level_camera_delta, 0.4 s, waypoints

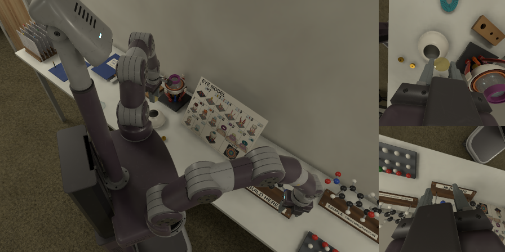R 423 1043 388, 1 100 1, -97 0 24, 52. L -147 1124 1036, -1 100 -2, 41 2 91, 38. Base. Camera 1275, 3 80 60, 100 -4 0

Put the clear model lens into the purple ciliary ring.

R500500500 L558450592500494500494 B500500500
